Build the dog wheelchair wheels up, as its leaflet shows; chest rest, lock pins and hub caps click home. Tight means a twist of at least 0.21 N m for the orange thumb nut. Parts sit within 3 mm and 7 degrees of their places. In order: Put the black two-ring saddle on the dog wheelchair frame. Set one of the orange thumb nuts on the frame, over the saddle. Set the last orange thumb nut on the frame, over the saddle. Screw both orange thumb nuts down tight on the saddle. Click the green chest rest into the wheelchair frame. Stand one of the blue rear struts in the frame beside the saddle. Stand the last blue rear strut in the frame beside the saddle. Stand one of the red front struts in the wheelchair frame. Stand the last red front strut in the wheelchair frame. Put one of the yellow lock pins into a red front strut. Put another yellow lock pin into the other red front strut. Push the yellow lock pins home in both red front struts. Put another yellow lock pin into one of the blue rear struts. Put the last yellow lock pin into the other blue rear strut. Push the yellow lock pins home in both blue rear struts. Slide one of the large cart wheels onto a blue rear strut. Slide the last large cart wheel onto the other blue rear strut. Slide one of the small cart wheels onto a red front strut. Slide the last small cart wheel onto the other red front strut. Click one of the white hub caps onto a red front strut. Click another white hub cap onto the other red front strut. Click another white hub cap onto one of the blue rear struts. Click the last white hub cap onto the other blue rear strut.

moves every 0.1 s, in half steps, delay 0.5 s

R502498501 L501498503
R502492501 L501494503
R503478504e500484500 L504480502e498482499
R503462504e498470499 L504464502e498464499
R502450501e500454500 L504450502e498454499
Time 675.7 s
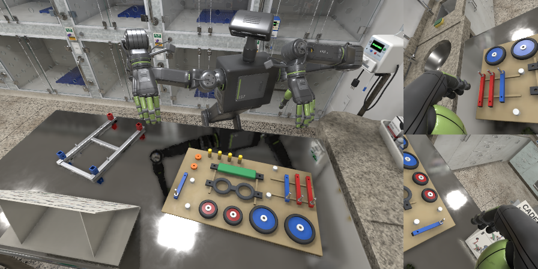C543 R460607394500600501527501404096t515488623i521606624m504606625r487607622l472604602e431609467 L581617402500600500473500596096t515512623i521394624m504394625r487393622l472396602e646585453

R502446501e503446504 L502446501e496452500
R503448504e501452503 L501450503e496454500
R503456504e500460500 L501458503e498458499
R502458501e499462497 L501458503e498460499
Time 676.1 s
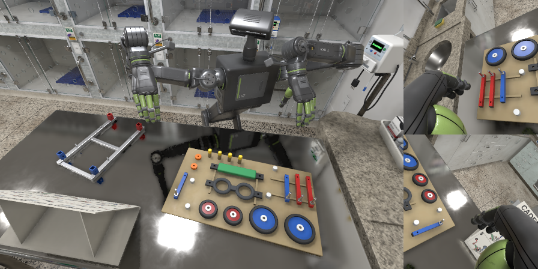C543 R460602395500600501527501404096t515488623i521606624m504606625r487607622l472604602e431605468 L581613402500600500473500596096t515512623i521394624m504394625r487393622l472396602e646581453

R502462501e498470495 L503464504e499462497
R501476503e497486492 L503478504e502472496
hold
hold
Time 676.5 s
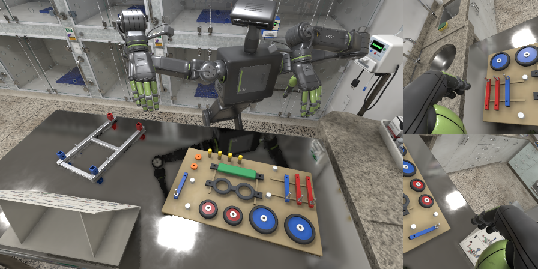C543 R460592394500600501527501404096t515488623i521606624m504606625r487607622l472604602e431593468 L581602402500600500473500596096t515512623i521394624m504394625r487393622l472396602e646571453

hold
hold
R503496504
R504498502
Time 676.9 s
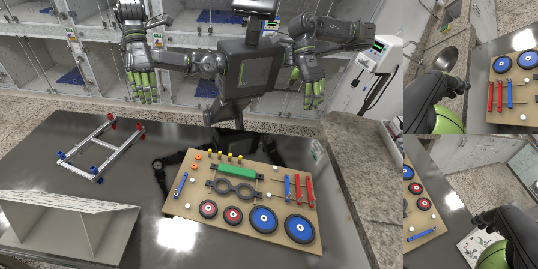C543 R460587394500600501527501404096t515488623i521606624m504606625r487607622l472604602e431589467 L581598402500600500473500596096t515512623i521394624m504394625r487393622l472396602e646565453

R504508497501500498500
R505522489503502495500
R512538481504504493500
R521552472507504490500
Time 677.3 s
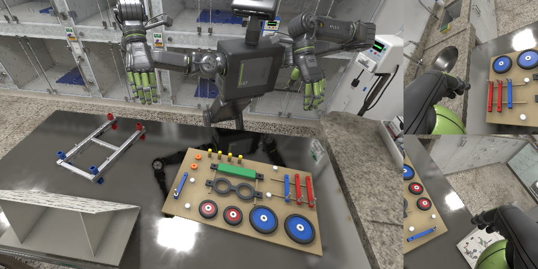C543 R460587394500600501527501404096t515488623i521606624m504606625r487607622l472604602e431589467 L581598402500600500473500596096t515512623i521394624m504394625r487393622l472396602e646565453

R536564464510502489500e505552455
R555568458509500491500e510562445
R577568454506498492500e522562430 Le496498498
R599562452505494494500e533558418
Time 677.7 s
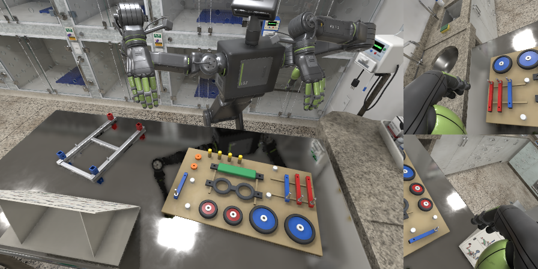C543 R461594391504600503526502403096t515488623i521606624m504606625r487607622l472604602e430594464 L581598402500600500473500596096t515512623i521394624m504394625r487393622l472396602e646565453

R619550455504490497500e545546411
R633538464502488501500e553534413
R642524473496486503500e561520415
R641512482493486505500e565506421
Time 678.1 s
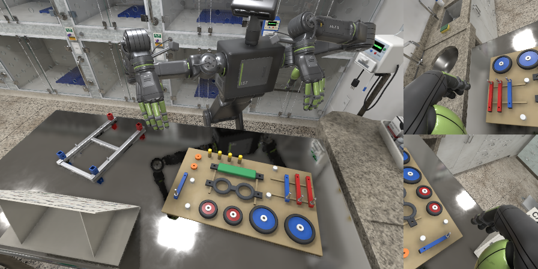C543 R472608383511599509526506404096t515488623i521606624m504606625r487607622l472604602e433607452 L581597402500600500473500596096t515512623i521394624m504394625r487393622l472396602e646565453

R633502494489486508500e565494430
R620496503488488510500e562486440
R601492509487490507500e556484452
R580490511488490505500e545488465
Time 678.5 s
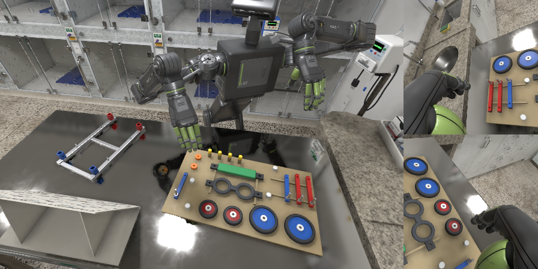C543 R501617374510599512535508407096t515488623i521606624m504606625r487607622l472604602e445615432 L582598402500600500473500596096t515512623i521394624m504394625r487393622l472396602e646565453

R555492510491494504500e532488476
R532496507495496502500e521492486
R513496505e504498497
Re500500500
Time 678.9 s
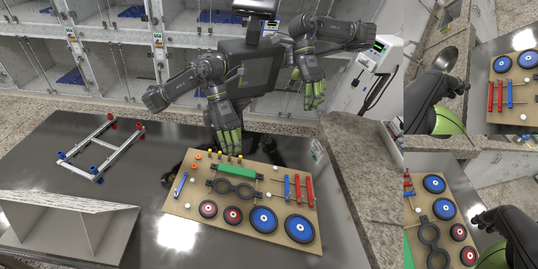C543 R529617373502600503544502410096t515488623i521606624m504606625r487607622l472604602e459612418 L582597402500600500473500596096t515512623i521394624m504394625r487393622l472396602e646565453

hold
hold
hold
hold
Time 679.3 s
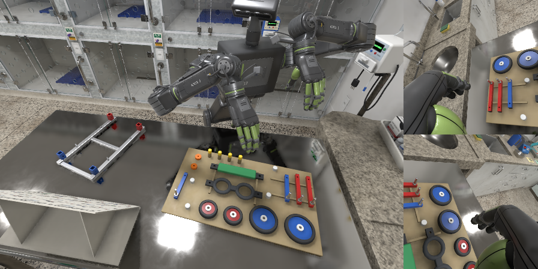C543 R535616373500600500546500411096t515488623i521606624m504606625r487607622l472604602e463611414 L581597402500600500473500596096t515512623i521394624m504394625r487393622l472396602e646565453

R502496505
R504494506 L501498503
hold
hold
R501498503
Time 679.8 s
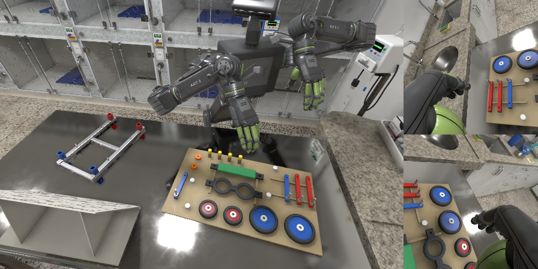C543 R535616373500600500546500411096t515488623i521606624m504606625r487607622l472604602e463611415 L581597402500600500473500596096t515512623i521394624m504394625r487393622l472396602e646565453

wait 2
Ri501500500r500495501
Rm501500500r500472499l501485506
Ri502500500m502500500r501441477l505454502
Rr502443452l507438477
Rr504470449l505456453
Rl502485461
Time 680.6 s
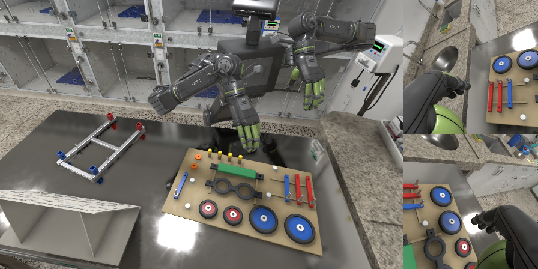C543 R535616374500600500546500411096t515488623i521606624m504606625r487605622l472604602e464610414 L581598402500600500473500596096t515512623i521394624m504394625r487393622l472396602e646565453

Rl501500480
hold
R502502501500502500500t500509501i500488501m500491500r500500499l501500497
R499514497500508500500t500512501i500485501m500488500
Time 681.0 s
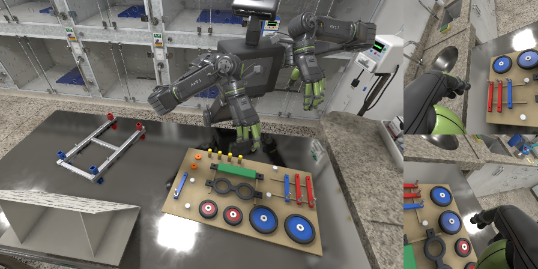C543 R535616374500600500546500411096t515488623i523605624m506606625r490540577l478539580e464610414 L581598402500600500473500596096t515512623i521394624m504394625r487393622l472396602e646565453

R497530489499518502500t500514501i501487500m500488500
R496552482499528502500t500512500i501489500m500488500
R495572479500536500500t500512500i500495500m500488500
R493582478500540500500t500505500i500495500m500490500
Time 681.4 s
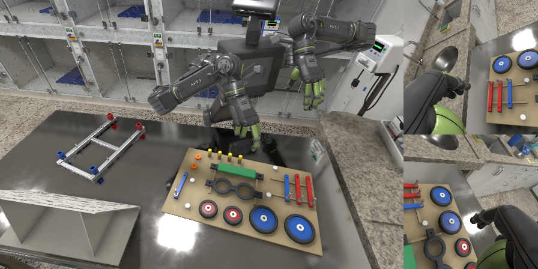C543 R535616374500600500546500411096t515488623i523605625m506606625r490540567l479539560e464610414 L581598402500600500473500596096t515512623i521394624m504394625r487393622l472396602e646565453

R493586478500542500500t500504500i500496500
R497588480499544502500t500503500i500498500m500499500
R497588483499542502500t501514499i499494500m500495499r500500498l500500498
R496584487499540502500t500502500i500498500m500498500r499500500l500501500
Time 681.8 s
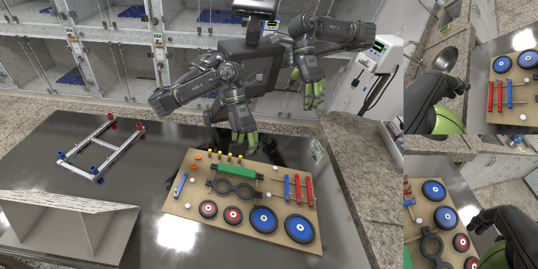C543 R534628370500600500527500404063t515508624i524585625m506587625r490540566l479539560e463615415 L581597402500600500473500596096t515512623i521394624m504394625r487393622l472396602e646565453

R496572491500536500500m501500500r500500501l500500501
R498552495500526500500i500502500l500500501
R501532498499516502500
hold
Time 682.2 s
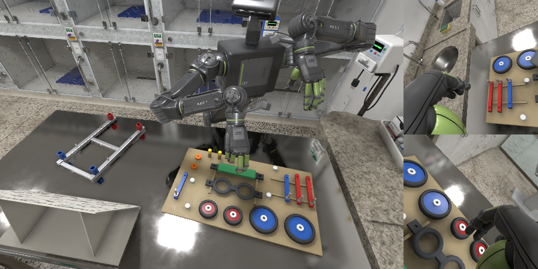C543 R532648365499600500495500400051t515515624i524581625m506581625r490540565l479539559e465623415 L581598402500600500473500596096t515512623i521394624m504394625r487393622l472396602e646565453

hold
R501496503
hold
R501502503t500506500i500495500m500495500e498494499
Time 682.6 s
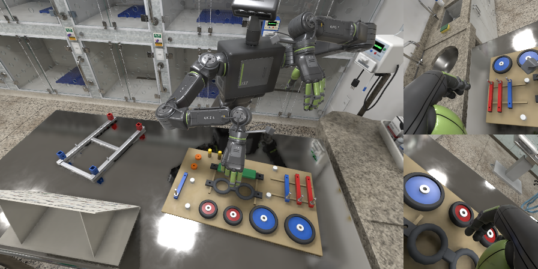C543 R531660363499600500474500403052t515513624i523581625m507581625r490540566l479539560e469629415 L581598402500600500473500596096t515512623i521394624m504394625r487393622l472396602e646565453

R502514501
R503526499t500505500i500495500m500495500
R502538496501498498500t500504500i500495500m500495500
R502540496t500507499m499497499r500500499
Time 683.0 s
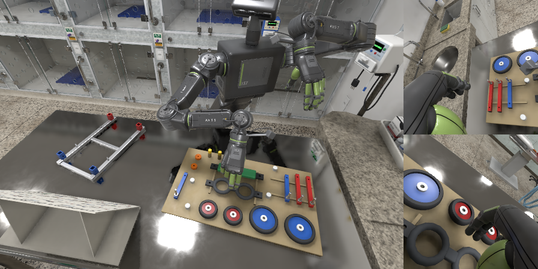C543 R531661363499600500474500403052t515513624i523581625m507580625r490540566l479539560e469630415 L581597402500600500473500596096t515512623i521394624m504394625r487393622l472396602e646565453

R500534500t500501500m500498500r499500500
R501524503t500509498i500495499m500495499r500500499l500500499
R503518504t500499500i500499500m500499501r500500501l501500500
R503510504
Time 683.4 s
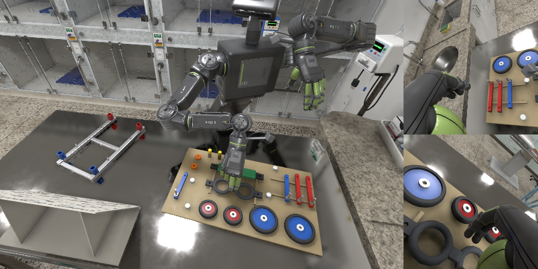C543 R532668362500600501475501403038t515520624i523573625m507573625r490540566l479539560e468631416 L581597402500600500473500596096t515512623i521394624m504394625r487393622l472396602e646565453

R501504503m500502501
Ri500501500
hold
Rr500500499
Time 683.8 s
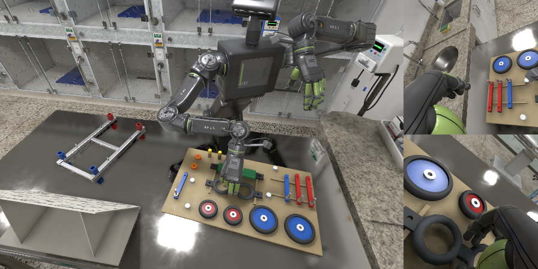C543 R532673362500600501475501403031t515525624i523570625m506570625r490540566l479539559e468634417 L581598402500600500473500596096t515512623i521394624m504394625r487393622l472396602e646565453

hold
R502500501
R502504501
R503506504498500499500
R503506504
R501506503
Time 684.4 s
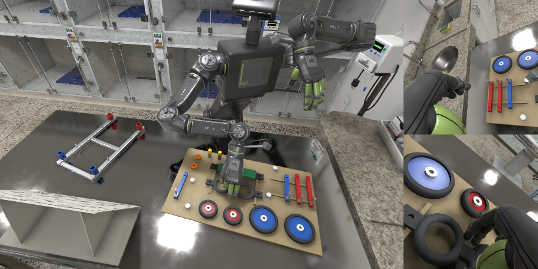C543 R532674362500600501475501403035t515522624i523572625m506572626r490540566l479539560e468634417 L581598402500600500473500596096t515512623i521394624m504394625r487393622l472396602e646565453

R501506503
R501506503
R501496503
Rm500501500
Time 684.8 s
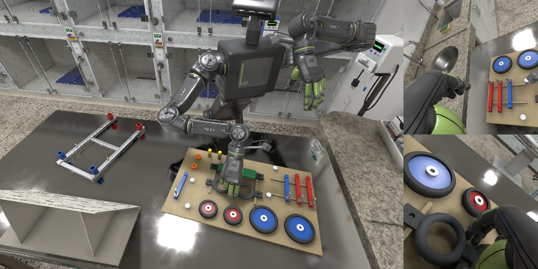C543 R532676362500600500475500403035t515522624i523572625m506572626r490540566l479539560e468635418 L581597402500600500473500596096t515512623i521394624m504394625r487393622l472396602e646565453

hold
hold
hold
hold
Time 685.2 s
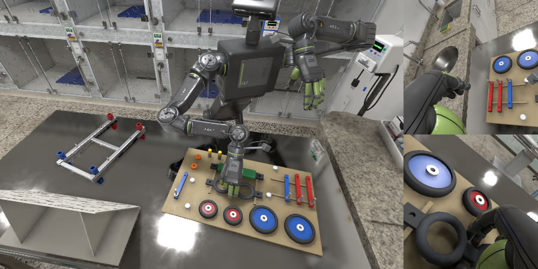C543 R532676362500600500475500403035t515522624i523572625m506572625r490540566l479539560e468635418 L581597402500600500473500596096t515512623i521394624m504394625r487393622l472396602e646565453

R501500503
R501502503
R501504503499502502500
R501498503500500500500
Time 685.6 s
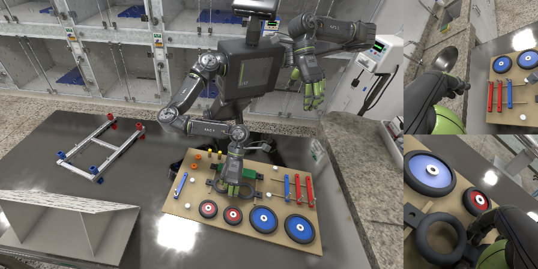C543 R532676362500600500475500403035t515522624i523572625m506572625r490540566l479539560e468635418 L581598402500600500473500596096t515512623i521394624m504394625r487393622l472396602e646565453

hold
hold
hold
hold
hold
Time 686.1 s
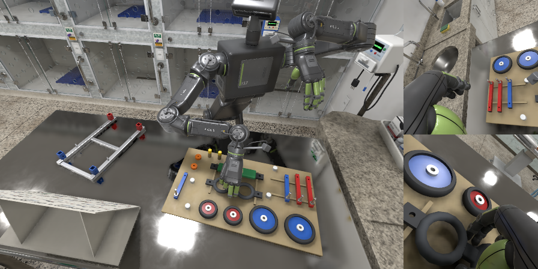C543 R532676362500600500475500403035t515522624i523572625m506572625r490540566l479539560e468635418 L581597402500600500473500596096t515512623i521394624m504394625r487393622l472396602e646565453

R501494503501502503500t500504500i500495500m500495500
R501492503
R502490501t500504500i500495500m500495500
R502490501t500503500i500495500m500495500
R501492503t500503500i500495500m500495500
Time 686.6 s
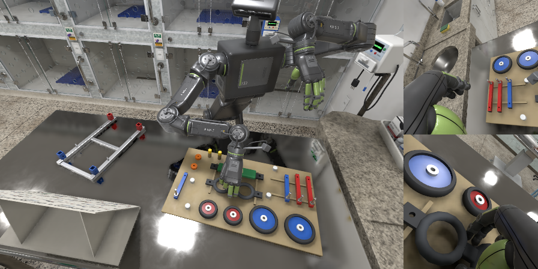C543 R532676362501600500475500403035t515522624i523572625m506572625r490540566l479539560e468635418 L581598402500600500473500596096t515512623i521394624m504394625r487393622l472396602e646565453

Rt500499500i500497500m500498500
Rt500507499i500498499m500498499l500500499
Rt501516496i499495498m499495497r500500497l500500497
Rt502523493i499492497m499492496
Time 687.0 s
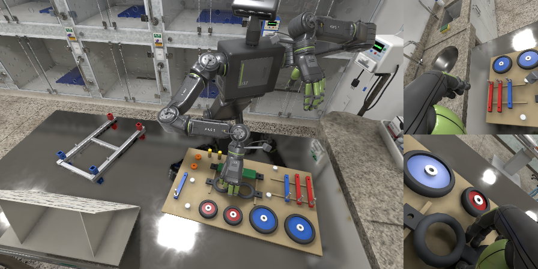C543 R532675362499600500474500403025t515526624i523565626m506565625r490540566l479539560e468635417 L581598402500600500473500596096t515512623i521394624m504394625r487393622l472396602e646565453

Rt502519494m499492497r500500497l501500497
Rt501510497i499490497m500493498r500500497
Ri499491498m500494499r500500497l501500498
R502494501t500507498m500494498r500500497l500500498
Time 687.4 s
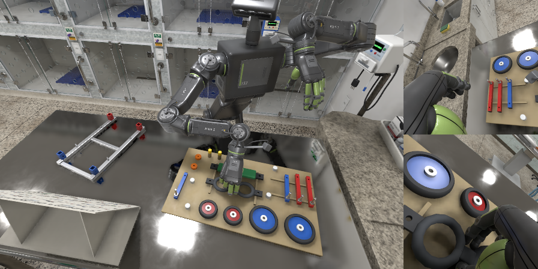C543 R531675362499600500474500403016t515532623i523562625m506563624r490540564l479539558e468635417 L581597402500600500473500596096t515512623i521394624m504394625r487393622l472396602e646565453

R502486501t501510497m500494498r500500497l500500498
R497474496t501511496i499493498l500500498
R486456484500496500500t501512496r500501498l500501498
R471438465500494500500i499493498m500496499
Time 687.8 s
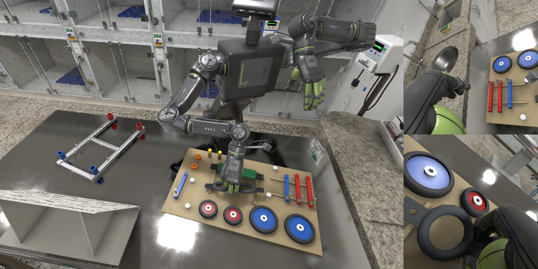C543 R531675362499600500474500403002t516539621i523556623m506557623r490540561l479539555e468635417 L581597402500600500473500596096t515512623i521394624m504394625r487393622l472396602e646565453

R454432441500492500500t502512496i499493498l500501499
R441436423500490500500t502512496i499492498m499495499r499501499l500501499
R435446415498488499500i499491497
R437456421498490499500
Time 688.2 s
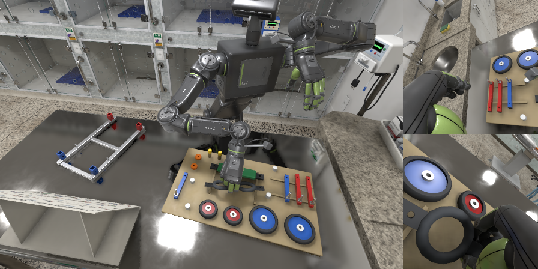C543 R529668358499600501476500403000t515540622i523555624m506554622r491540558l479540552e468632417 L581598402500600500473500596096t515512623i521394624m504394625r487393622l472396602e646565453

R452470440498492499500t502514496m500495498r500502499l500501500
R471480460497494501500
R487488482
Rt503514495i498491498m500495498
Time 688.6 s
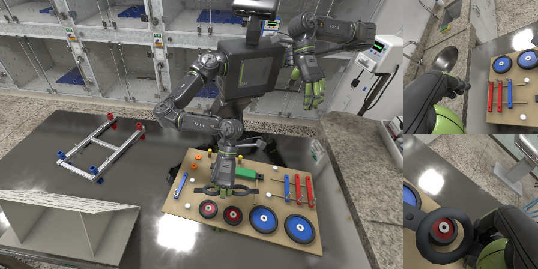C543 R518657343499600501482501402000t515540622i523555624m506553623r490541557l478541551e465625416 L581597402500600500473500596096t515512623i521394624m504394625r487393622l472396602e646565453

hold
hold
hold
Ri497489495
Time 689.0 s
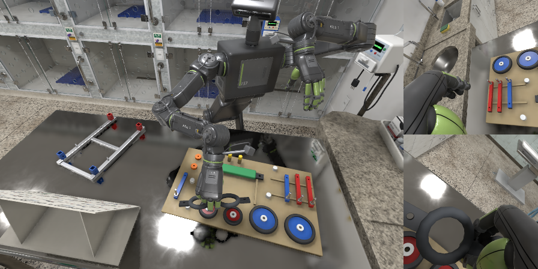C543 R510652333499600500487500401000t515540623i524554624m506552623r490543556l478542551e465623415 L581598402500600500473500596096t515512623i521394624m504394625r487393622l472396602e646565453

B498498497
B491492487
B480483472
B470475458
B462469448
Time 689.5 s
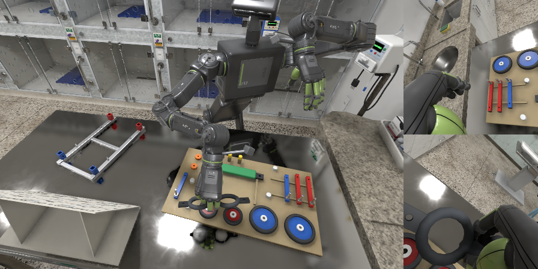C543 R510652333499600500487500401000t515540623i524555625m506551623r490543556l478542551e465623415 L581597402500600500473500596096t515512623i521394624m504394625r487393622l472396602e646565453

Ri499491497 B456464440
B453462436
B453462435
B455464438
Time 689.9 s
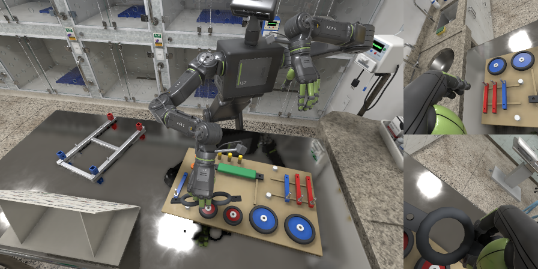C543 R495652340498600500481500402000t515540623i523554624m506551623r490543556l478542551e450623429 L571598404499600500478499598096t515512623i521394624m504394625r487393622l472396602e633564452

B459468444
B466473453
B475479465
B485487479
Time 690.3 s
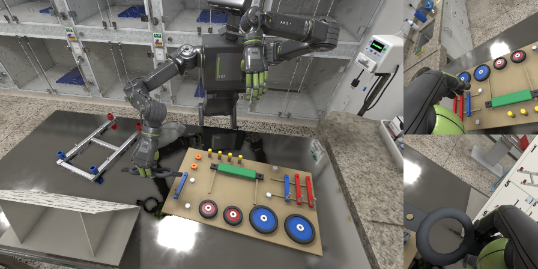C543 R443652371500600500463500407000t515540623i524554625m506551623r490543556l478542551e416623466 L529597420501600500497500600096t515512623i521394624m504394625r487393622l472396602e601564454

hold
Rt504514494
hold
hold
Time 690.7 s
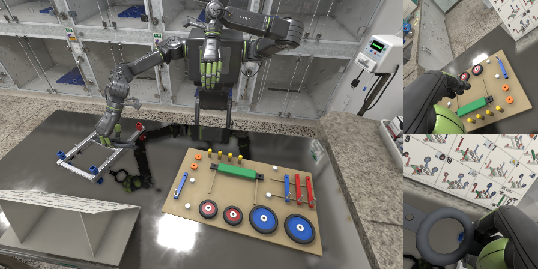C543 R406652404500600500448500414000t515540623i524554625m506551623r490543556l478542551e397623498 L499597439501600500513500599096t515512623i521394624m504394625r487393622l472396602e578565460

hold
hold
hold
hold
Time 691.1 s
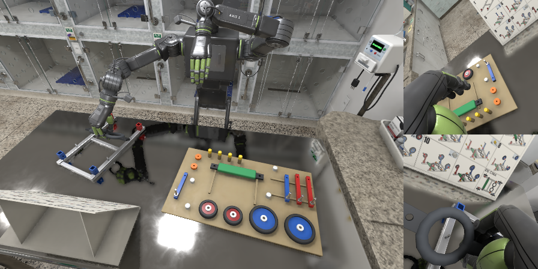C543 R402652408499600500447500415000t515540622i524554625m506551623r490543556l478542551e396623500 L496598440500600500515500599096t515512623i521394624m504394625r487393622l472396602e576565460

hold
hold
R484502501496498498500
R463510502492496494500
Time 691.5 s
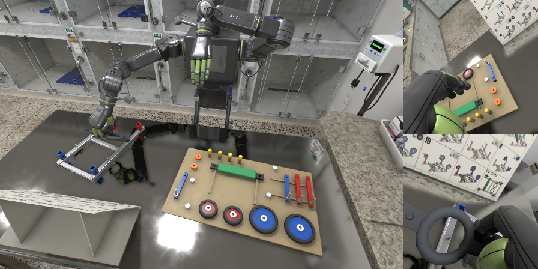C543 R401652409499600500446500416000t515540622i524554625m506551623r490543556l478542551e395623501 L495597441500600500515500599096t515512623i521394624m504394625r487393622l472396602e575565460

R437524500487492486500
R419540497483488485500
R418556494481488484500t504514495i497490496
R427564494481488484500
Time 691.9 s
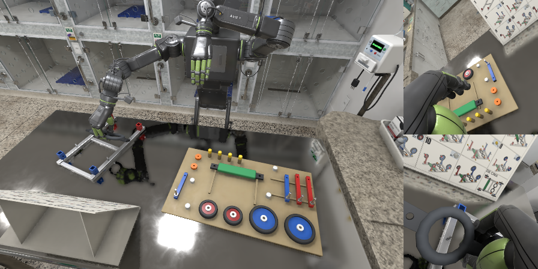C543 R401653408500600499447499415000t515540622i524554625m506551623r490543556l478542551e395623502 L495598440500600500515500599096t515512623i521394624m504394625r487393622l472396602e575565460

R447552498484492487500
R470536501488496492500
R488516501
R499504502
